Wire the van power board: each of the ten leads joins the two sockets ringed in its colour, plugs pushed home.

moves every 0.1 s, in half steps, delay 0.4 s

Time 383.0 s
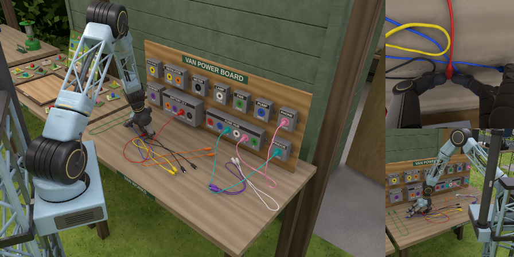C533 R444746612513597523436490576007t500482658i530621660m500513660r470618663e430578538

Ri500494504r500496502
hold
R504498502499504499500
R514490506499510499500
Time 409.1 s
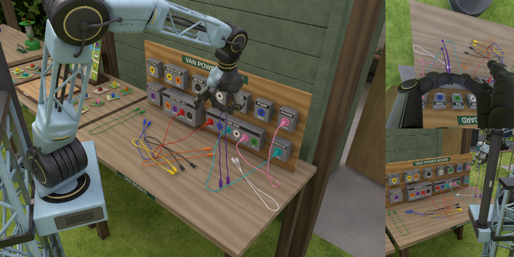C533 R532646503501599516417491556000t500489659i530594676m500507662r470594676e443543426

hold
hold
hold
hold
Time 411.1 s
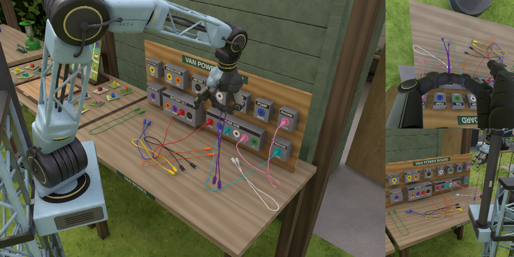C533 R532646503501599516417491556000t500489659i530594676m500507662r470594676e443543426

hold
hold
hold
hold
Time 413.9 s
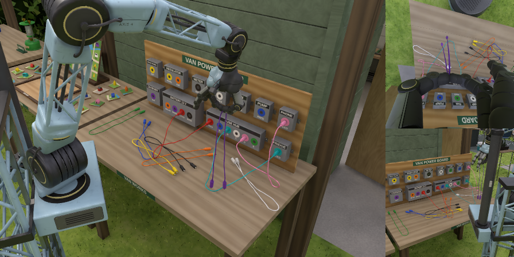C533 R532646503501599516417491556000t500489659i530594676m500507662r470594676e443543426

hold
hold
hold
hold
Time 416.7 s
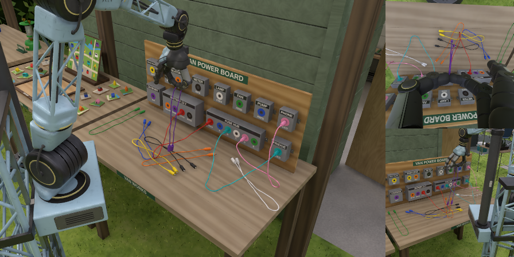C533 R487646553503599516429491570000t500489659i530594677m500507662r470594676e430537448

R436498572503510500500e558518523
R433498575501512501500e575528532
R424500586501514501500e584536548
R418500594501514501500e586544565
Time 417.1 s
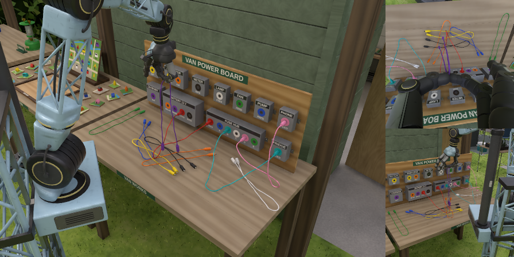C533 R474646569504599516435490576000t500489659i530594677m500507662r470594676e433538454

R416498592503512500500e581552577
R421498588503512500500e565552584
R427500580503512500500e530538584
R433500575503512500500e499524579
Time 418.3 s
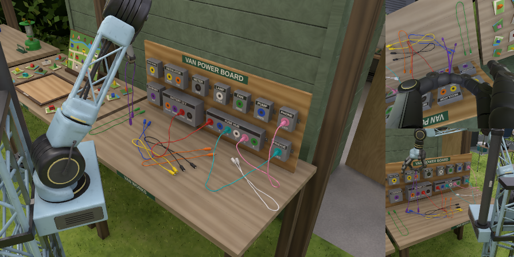C533 R429645620507598516459488590000t500489659i530594677m500507662r470594676e456558497

R467528517503504500500
R483538491503502500500
R502550466501504501500
R514562447t500522483m500466470
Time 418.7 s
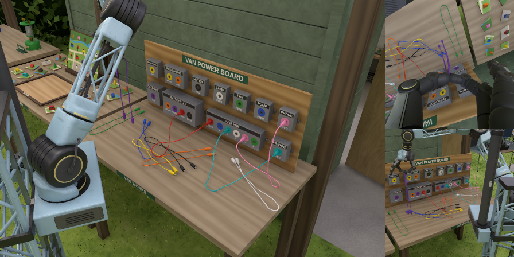C533 R415647635509598516466487593000t500489659i530594677m500507662r470594676e450565514

R523576427500502500500t500523482m500464468e526480454
R529586414500502500500e528480450
R531590407e525480447
R534594404e521482451
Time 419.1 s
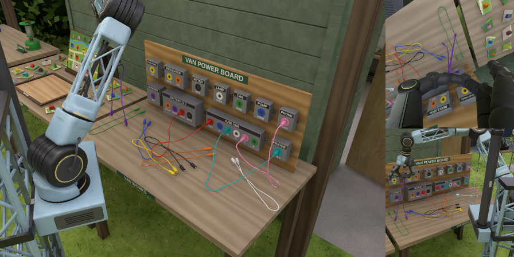C533 R412656632509598517468486594000t500489659i530594677m500507662r470594676e448565516

R534594404e518484457
R531596404e514488462
R531594404e511492471
R533594405e508494476
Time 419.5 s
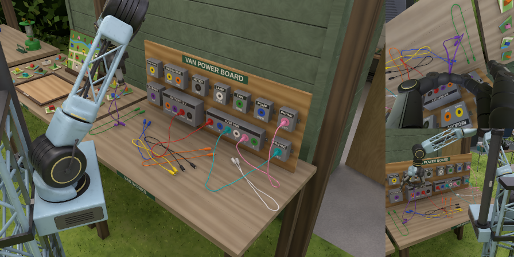C533 R418675614509598518469486594000t500489659i530594677m500507662r470594676e453561505

R534594404e506496483
R534596404e506500492
R531594404e503502500
R531592407e499504511
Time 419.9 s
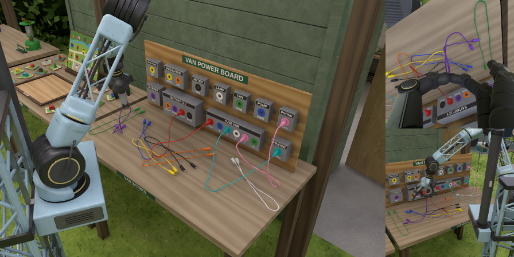C533 R425695594509598518469486594000t500489659i530594677m500507662r470594676e456558497

R530586411e498508518
R528580418e503514524
R525572426e512520525
R521564434e527528524
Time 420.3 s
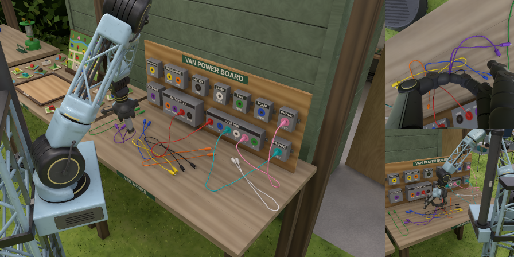C533 R432716574509598518469486594000t500489659i530594677m500507662r470594676e457558495

R518556443e542536516
R516548450i500501499m500465469
R513540461t500515488i500508496m500475479r500508496
R511530471t500499496i500517491m500497492r500520489
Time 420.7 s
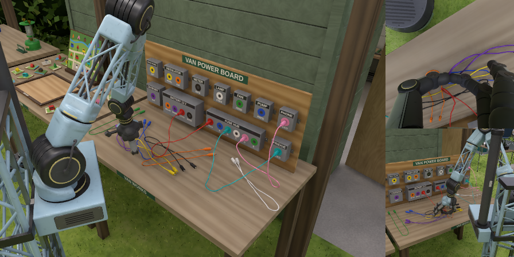C533 R437733557508598517469486594000t500489659i530594677m500507662r470594676e458560500

R506516483t500487499i500526484m500514498r500524486
R502502493t500484500i500522485m500518499r500520486
R499480499t500484502i500515489m500518502r500513490
R499460501t500492501i500507494m500509501r500508494
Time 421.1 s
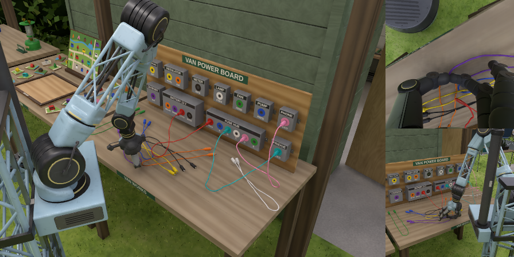C533 R440743547508598517469486594000t500489659i530598675m500507662r470598674e468568501

R500444500t500498500m500502500
R500442500m500499500
R501452501i500502498
R499466501r500501499
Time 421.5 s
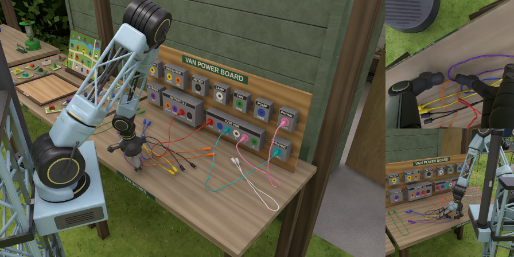C533 R441741546508598517469486594026t500475658i530623658m500524660r470622659e470569500

R500482500i500503497
R500494500
hold
hold
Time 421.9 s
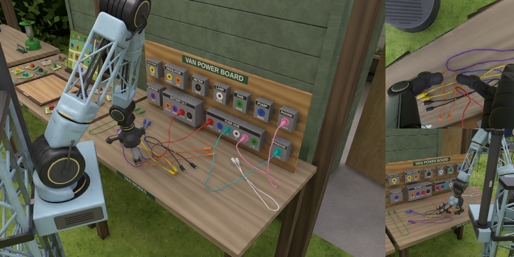C533 R441730546509598517469486594026t500474658i530623659m500524660r470623658e456556493

R493498520
R484494542
R468490569500488497500
R455488584502474496500
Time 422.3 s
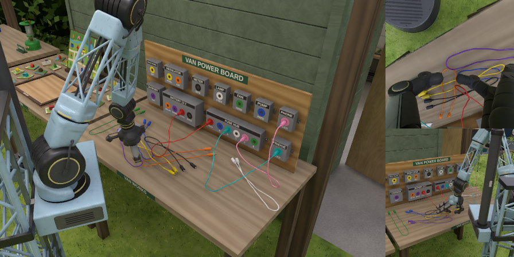C533 R441729546509598517469486594026t500474658i530622659m500524660r470623658e453554492

R453486591502454493500
R458486590503438492500
R458486587503430492500
R458486587506430492500
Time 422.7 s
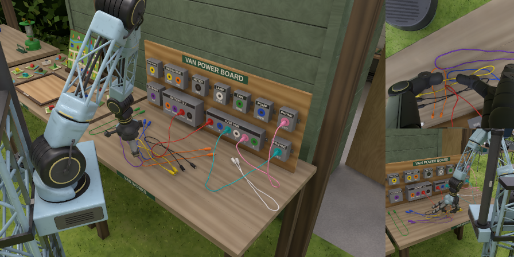C533 R436727556509598518463487592026t500474658i530622659m500524660r470623658e452556495

R458486587507430493500
R459486586507430493500e541540525
R462486583509432495500
R464488582510432496500
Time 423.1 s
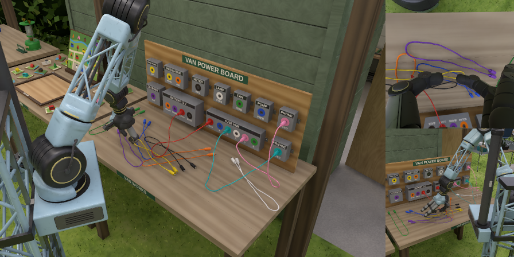C533 R427724576506597522426489566026t500474658i530622659m500524660r470623658e454560503

R461492582510434496500
R462496580510436499500
R464514579508444500500
R467536576508454500500e541592554
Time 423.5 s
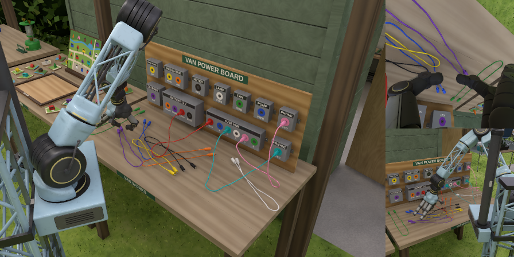C533 R418722594498596528403491522026t500474658i530622659m500524660r470623658e462569508

R472554558506470500500e521580556
R484560533504486499500e504554545
R492550512503496500500e494530532
R497540503e493518520
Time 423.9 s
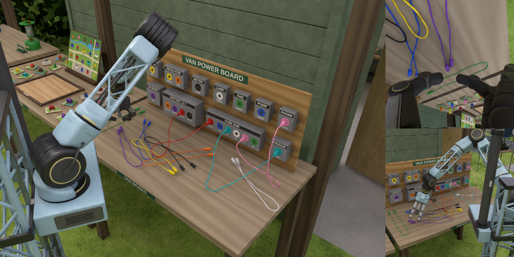C533 R410723611486594530403493477026t500474658i530622659m500524660r470623658e474584516

R501522501e495508510
R501508499e497500503
Re497494500
hold
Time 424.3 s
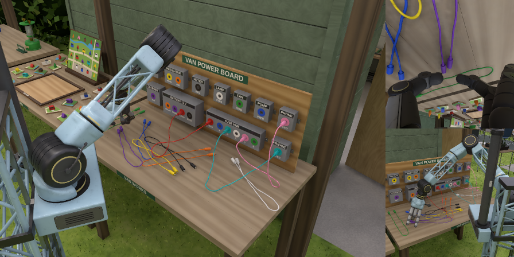C533 R406734618483594530406493467026t500474658i530622659m500524660r470623658e476597526

R501500499
R500508497
R499518493500502500500
R498528491500504500500
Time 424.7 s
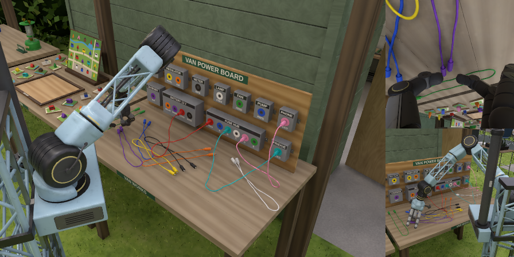C533 R407736618483594530406493468026t500474658i530622659m500524660r470623658e475598527

R498532491500504500500e492510515
R499532493e497514514
R500528497500502500500e495512513
R499520499e497510508
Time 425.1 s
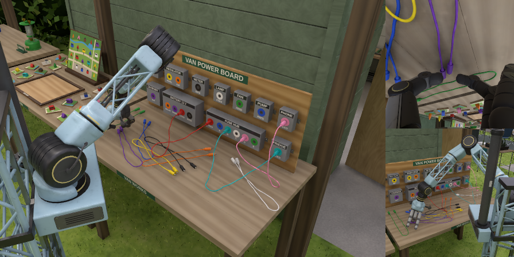C533 R407739617483594530405493469026t500474658i530622659m500524660r470623658e475598528

R500516500
hold
R499510499t500500502i500502498m500498500
Rt500502503m500495500
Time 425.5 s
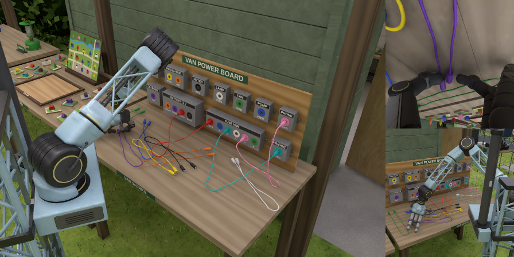C533 R406745616484594531405493470025t500475657i530622659m500524660r470623658e473601531

hold
Rt500498503i500503497m500495500
Rt500496502m500495500
Rm500495500
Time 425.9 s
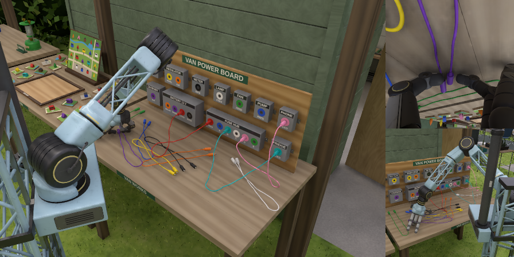C533 R407746616484594531405494470023t500476655i530622659m500523660r470623658e473601532

Rt500496503m500495500
Rm500495500
Rm500495500
Rt500497503m500495500
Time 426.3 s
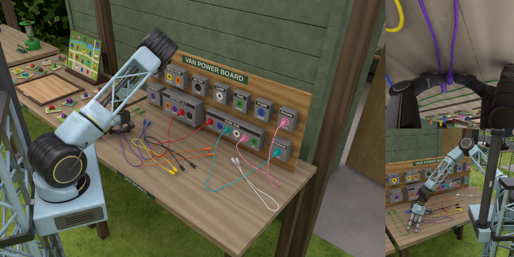C533 R406746616484594531405494470016t500477655i530622660m500517660r470623658e473601532

Rt500500503i500503497m500499500
Rt500503502i500502498m500496498r500499500
Rt500506501i500498502m500491495r500496503
Rt500507499i500494505m500488493r500492506
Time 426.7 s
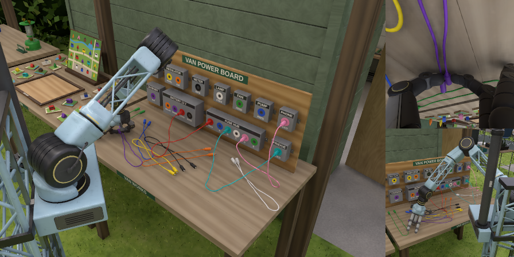C533 R406746616484594531405494470012t500476655i530621660m500512660r470623658e473601532

Ri500491507r500493505
Rt500506499i500490507m500488493r500495504
Ri500490507r500498501
Ri500492506
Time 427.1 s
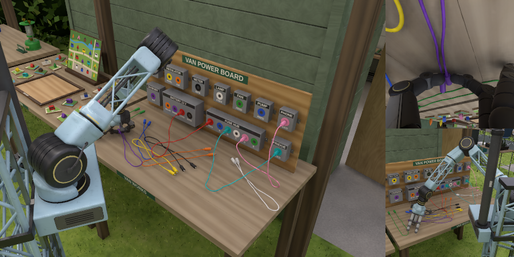C533 R406746616484594531405494470008t500479655i530621661m500510660r470617663e473601532

Rt500506499i500492506
Rr500502498
hold
hold
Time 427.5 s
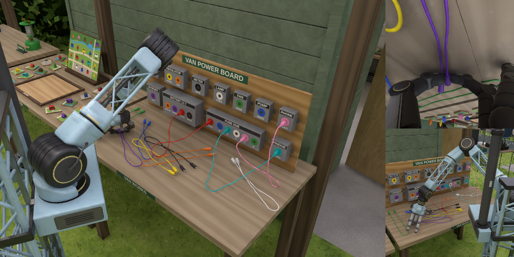C533 R406746616483594530405492470007t500479655i530617663m500510660r470607671e474602531

hold
hold
R501496499
R501480499t500512496i500492506m500480487r500508495
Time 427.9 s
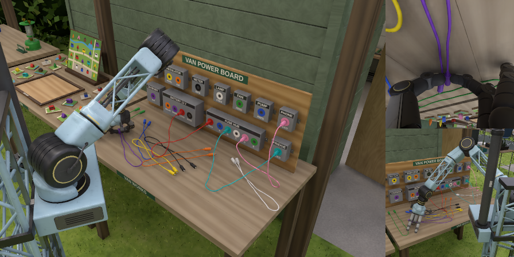C533 R406746616483594530405492470007t500479655i530617664m500510660r470602674e474602531

R500454500t500520490i500493505m500470477r500509494
R500426500501502501500t500522488i500495503m500468475r500507496
R504402499498510510500t500519489i500496502m500471479r500501499e529464446
R516396496495520518500t500515491i500493504m500475483r500498501
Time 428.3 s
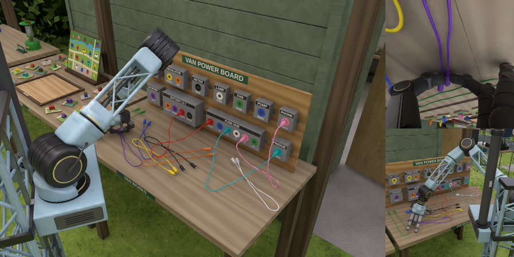C533 R406745616483594530405492470007t500479657i530614666m500509660r470602674e474601531

R536418492494528529500t500514492i500493504m500476484r500498501e563490424
R553448487494534538500t500517490i500493504m500473480r500497502
R567468485494536541500t500520488i500497502m500469476
R574480484498538542500t500522486i500498501m500466473r500498501
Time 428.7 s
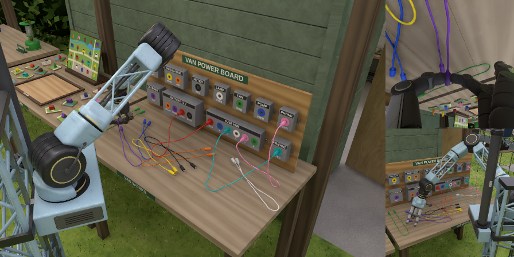C533 R407728616481593531404488475006t500480658i530606671m500510661r470607671e476594524

R576488482502540544500t500523484m500465470r500501499
R580496481505540544500i500501499
R584500480508542544500t500523484i500500499r500499500
R586502484514542545500i500499500r500497501
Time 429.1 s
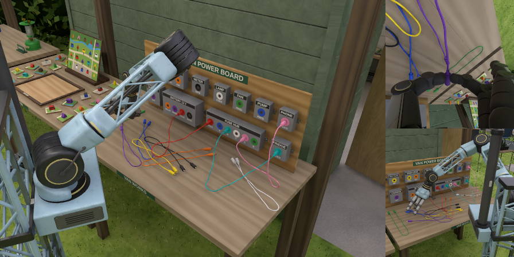C533 R418717613465588534407463500006t500480658i530600675m500510661r470604673e491596507

R590504491519544545500
R592506500522544545500i500496502r500496502
R589510514522540539500r500495502e548624407
R585512528523536534500e533618432
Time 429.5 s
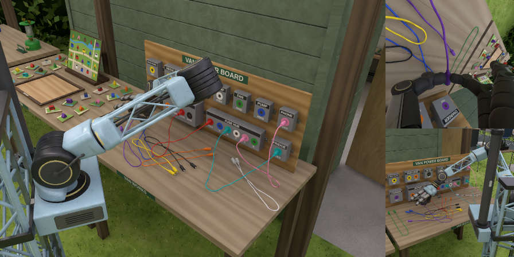C533 R435716609453573550427436523006t500480658i530599675m500509661r470603673e510609485

R579516542516526523500r500496502e522610461
R569518548508514512500e512596492
R554516551506506503500t500521486i500498500m500467473r500497501e505568509
R542514546t500521487i500498501m500468476r500497501e501548518
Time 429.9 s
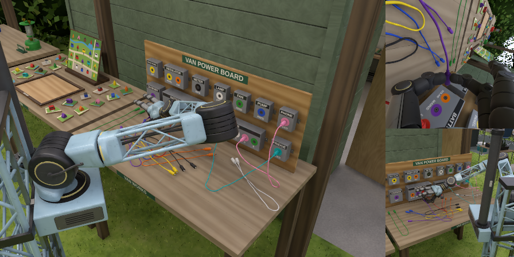C533 R453717611453549573458414529006t500480658i530596676m500509661r470598675e523633463

R532510535t500519489i500497501m500471479r500497501e502532520
R523506525t500516491i500496502m500475483r500496502e498520518
R511504515t500514493i500497501m500479486r500497501e500512508
Ri500500499r500499500
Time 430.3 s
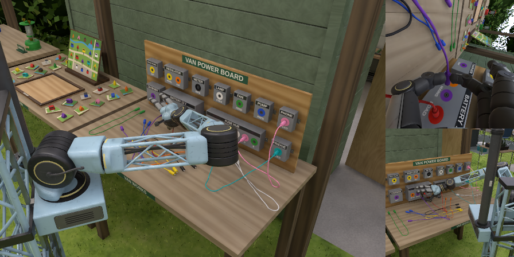C533 R467720621456540580468409527006t500480658i530594677m500509661r470594677e526653459

R501498501i500502499r500502499
hold
hold
Ri500502499r500502499
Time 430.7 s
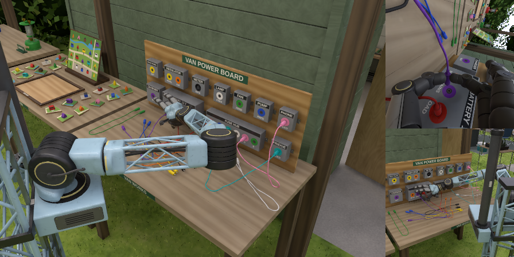C533 R471721626456540581468409527006t500480659i530590678m500509662r470590678e525659462

hold
hold
R504496502499498501500
R507494505
